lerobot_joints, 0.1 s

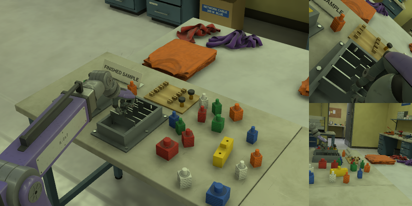R joints -37 91 32 -10 -57 19, 552 363 101, -3 0 -100, 93 36 -3, 0, tips 15 40 122, 24 54 121, 7 54 123, -8 28 65, -17 31 57. Torso joints 652. Base. Camera -2 -914 1115, 39 72 -58, 87 -50 -3
{"j1.pos": -36.9, "j2.pos": 91.4, "j3.pos": 31.8, "j4.pos": -10.1, "j5.pos": -57.2, "j6.pos": 18.8, "grip.pos": 0, "thumb_x.pos": 14.7, "thumb_y.pos": 40.1, "thumb_z.pos": 121.7, "index_x.pos": 24.1, "index_y.pos": 53.6, "index_z.pos": 120.8, "middle_x.pos": 6.6, "middle_y.pos": 53.9, "middle_z.pos": 122.6, "ring_x.pos": -8.0, "ring_y.pos": 28.1, "ring_z.pos": 65.2, "little_x.pos": -16.8, "little_y.pos": 31.2, "little_z.pos": 56.7, "t1.pos": 652.4, "forward.pos": 0.0, "left.pos": 0.0, "turn_left.pos": 0.0}

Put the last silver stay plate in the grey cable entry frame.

{"j1.pos": -36.9, "j2.pos": 89.7, "j3.pos": 31.5, "j4.pos": -10.3, "j5.pos": -55.5, "j6.pos": 19.3, "grip.pos": 0, "thumb_x.pos": 16.8, "thumb_y.pos": 51.6, "thumb_z.pos": 117.3, "index_x.pos": 22.1, "index_y.pos": 48.9, "index_z.pos": 118.9, "middle_x.pos": 6.2, "middle_y.pos": 47.4, "middle_z.pos": 119.9, "ring_x.pos": -8.2, "ring_y.pos": 28.1, "ring_z.pos": 63.9, "little_x.pos": -16.4, "little_y.pos": 31.4, "little_z.pos": 57.4, "t1.pos": 652.4, "forward.pos": 0.0, "left.pos": 0.2, "turn_left.pos": 0.0}
